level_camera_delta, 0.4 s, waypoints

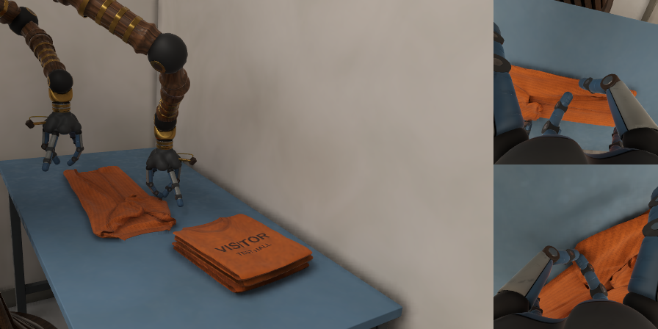R -261 656 1676, 0 100 0, -84 0 -54, 0, tips 0 -4 174, 146 0 157, 0 11 175, -146 0 158. L -617 544 1653, 0 100 0, -100 0 4, 24, tips 0 22 178, 146 0 157, 0 -22 179, -146 0 157. Base. Camera 1489, 2 30 96, 100 -7 0

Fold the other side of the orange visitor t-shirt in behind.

R498490498500500500500t500511492i500500501m500486492r499500500 L500500500499499500501t500500500i500500500m500500500r501500501 B500500500
